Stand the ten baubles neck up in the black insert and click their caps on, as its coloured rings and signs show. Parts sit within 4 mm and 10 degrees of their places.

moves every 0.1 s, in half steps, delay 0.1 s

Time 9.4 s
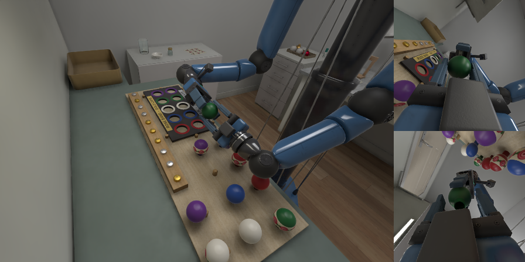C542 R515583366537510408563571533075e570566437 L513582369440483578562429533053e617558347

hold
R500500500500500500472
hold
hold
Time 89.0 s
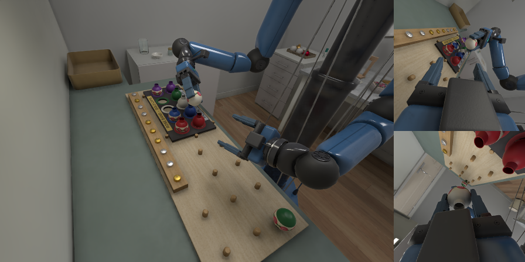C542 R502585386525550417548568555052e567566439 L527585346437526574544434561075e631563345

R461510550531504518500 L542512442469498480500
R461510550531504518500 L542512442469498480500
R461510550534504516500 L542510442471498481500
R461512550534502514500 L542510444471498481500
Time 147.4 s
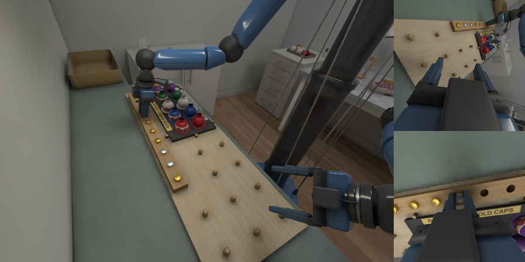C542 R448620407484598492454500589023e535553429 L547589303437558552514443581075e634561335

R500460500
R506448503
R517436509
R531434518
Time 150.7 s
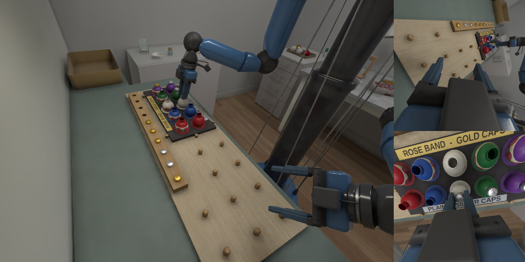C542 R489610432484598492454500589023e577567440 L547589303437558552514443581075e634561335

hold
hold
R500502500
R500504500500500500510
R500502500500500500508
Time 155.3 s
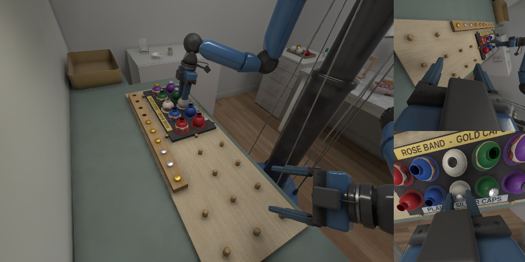C542 R489611432485598492454500589031e577567440 L547589303437558552514443581075e634561335

hold
hold
hold
hold
hold
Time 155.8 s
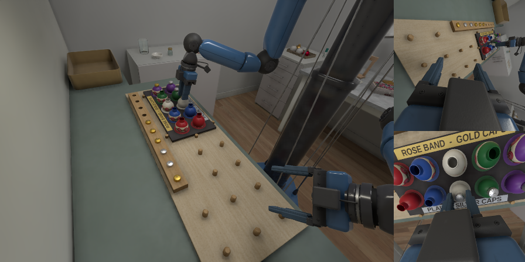C542 R489610432485598492454500589031e577567440 L547589303437558552514443581075e634561335

hold
hold
hold
R502496500
R502492500
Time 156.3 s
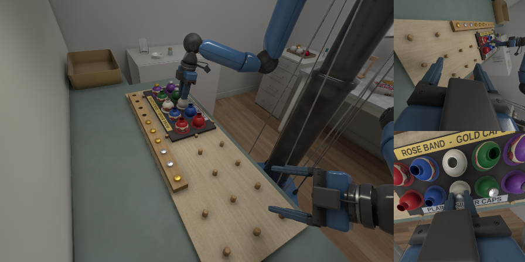C542 R489610432485598492454500589023e577567440 L547589303437558552514443581075e634561335

R500488500
R500486500
R500490500
hold
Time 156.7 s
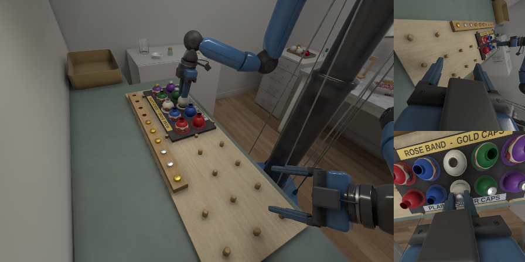C542 R490608432485598492454500589023e577567440 L547589303437558552514443581075e634561335

hold
hold
R500510500
R500518500
R500514500
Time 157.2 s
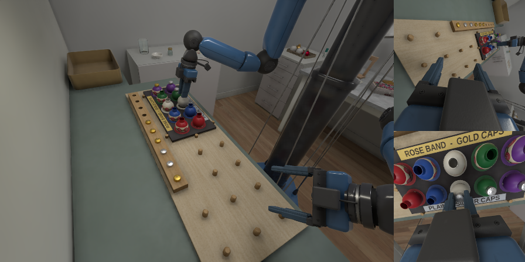C542 R489609432485598492454500589023e577567440 L547589303437558552514443581075e634561335

R502506500500500500519
hold
hold
hold
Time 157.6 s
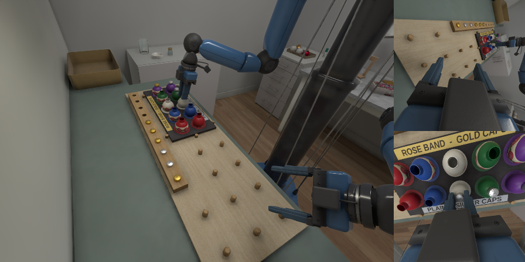C542 R490611432485598492454500589026e577567440 L547589303437558552514443581075e634561335

hold
hold
R500496500
R500486500
R498474498
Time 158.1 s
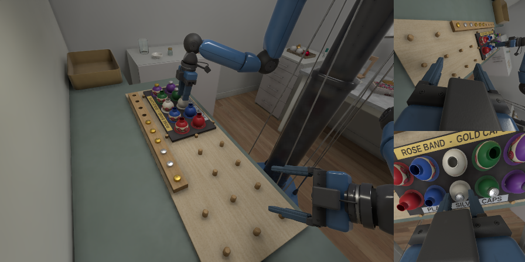C542 R490610432485598492454500589042e577567440 L547589303437558552514443581075e634561335

R488466488
R474464473
R457474454
R442490435
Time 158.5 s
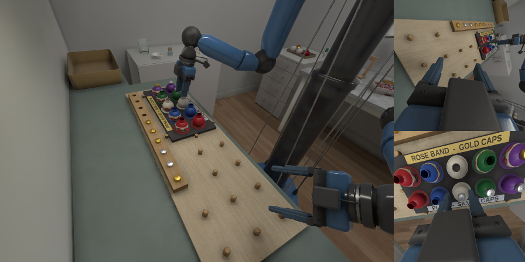C542 R487604429484598492454500589042e573566439 L547589303437558552514443581075e634561335

R436498426
R434500426
R434502426
R436504426
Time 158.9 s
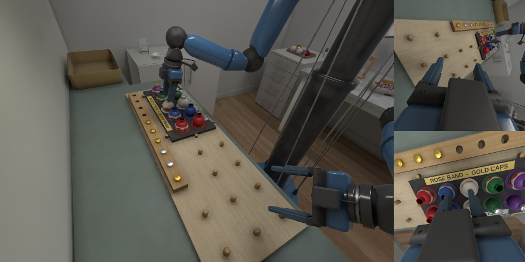C542 R473603413485599492454500589042e558564435 L547589303437558552514443581075e634561335

R439512431
R444522438
R457534454
R475542471
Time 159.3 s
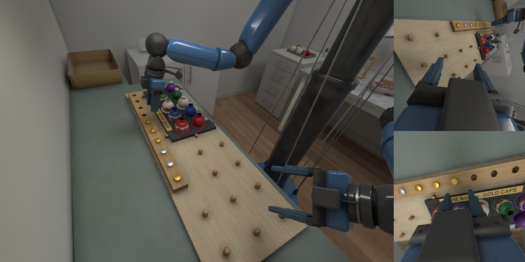C542 R459606398485599492454500589042e543558427 L547589303437558552514443581075e634561335

R488538486
R497526495
R500512500
hold
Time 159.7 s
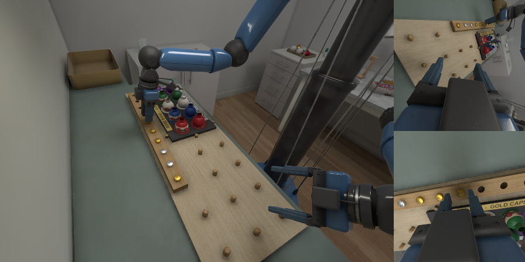C542 R455613393485599492454500589042e540555425 L547589303437558552514443581075e634561335

hold
hold
R500516500
R500530500
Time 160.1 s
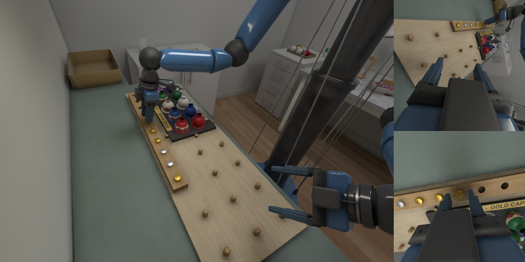C542 R455614393484598492454500589042e540555425 L547589303437558552514443581075e634561335

R500528500
R500520500
R500510500
hold
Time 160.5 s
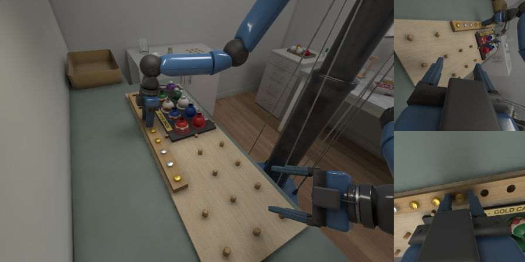C542 R455620393485598492454500589042e539555425 L547589303437558552514443581075e634561335

hold
R500504502500500500460
R500504502500500500460
R500504500500500500460
hold
R500504502500500500465
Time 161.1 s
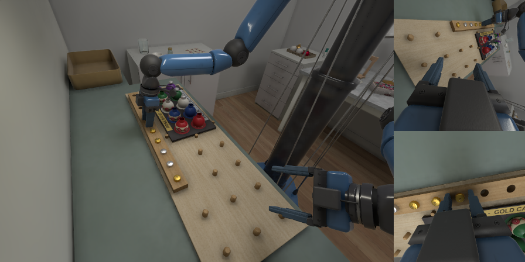C542 R455620393484598492454500589035e539555425 L547589303437558552514443581075e634561335

hold
hold
hold
R500490502
R500476502
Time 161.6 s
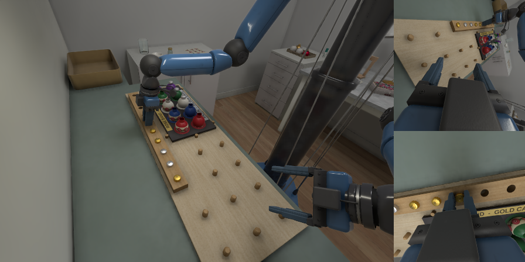C542 R455620393484598492454500589023e539555425 L547589303437558552514443581075e634561335

R500460502
R501450504
R504438515
R507434532
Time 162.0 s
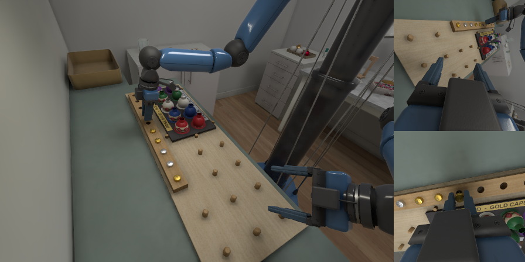C542 R455612394484598492454500589023e540556425 L547589303437558552514443581075e634561335

R511444557
R513462577
R515480590
R516492594
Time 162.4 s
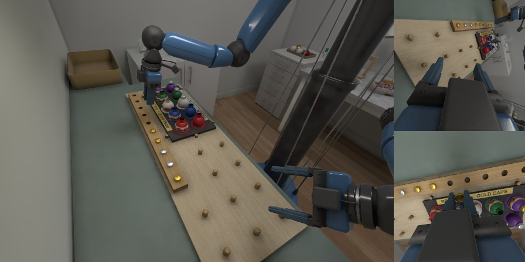C542 R458600406484598492454500589023e543558430 L547589303437558552514443581075e634561335

R517500592
R516502586
R515502576
R513504565
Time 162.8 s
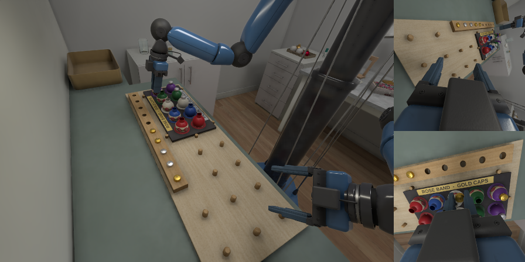C542 R461599426484598491454500589023e548560437 L547589303437558552514443581075e634561335

R509506554
R507506542
R504508525
R502508513
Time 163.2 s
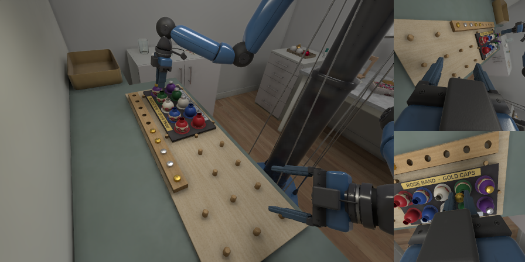C542 R463600438485598492454500589023e550561441 L547589303437558552514443581075e634561335

R501506504
hold
hold
hold
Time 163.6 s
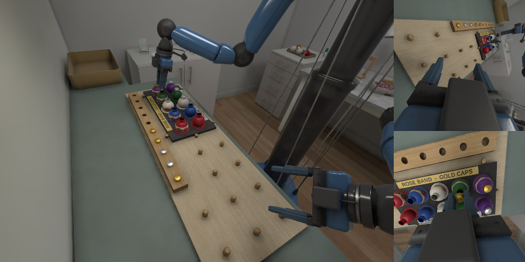C542 R464602440485598492454500589023e551561441 L547589303437558552514443581075e634561335

hold
R500504500
R500510500
R500512500
R500510500
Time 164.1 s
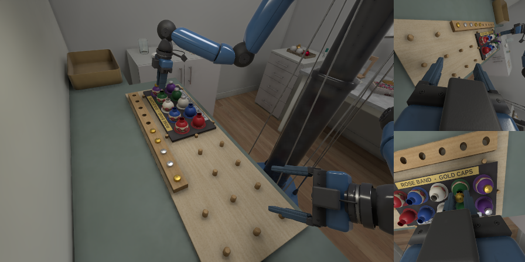C542 R464603440485598492454500589023e551561441 L547589303437558552514443581075e634561335

R500512500
R500516500
R500518500
R500518500
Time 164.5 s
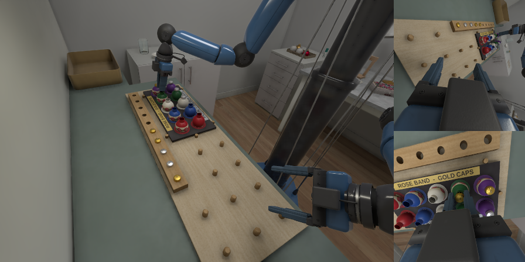C542 R463606440485598492454500589023e551562441 L547589303437558552514443581075e634561335

R500514500
R500512500
hold
hold
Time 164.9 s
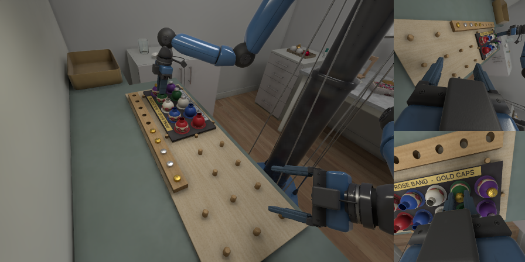C542 R463610440485598492454500589023e552562441 L547589303437558552514443581075e634561335

hold
R502502500
R502504500500500500510
R500504502500500500508
hold
